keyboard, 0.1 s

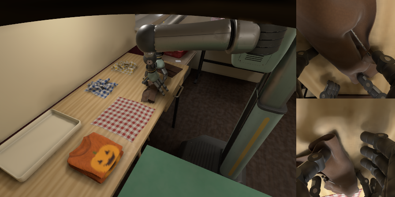R 80 640 970, 10 94 -32, 93 -20 -31, 44, tips 0 -32 145, 23 30 147, 0 30 147, -23 31 147. L 35 642 892, 10 98 19, -79 -4 61, 81, tips 0 50 145, 23 -100 130, 0 -48 147, -23 -99 133. Base. Camera 1446, 0 64 77, 100 -1 0

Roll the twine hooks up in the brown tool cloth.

R> z3 L> f1 s1 q1 x8 thumb 0 5 -1 index 0 -4 -4 middle 0 -6 0 ring 0 -2 -2
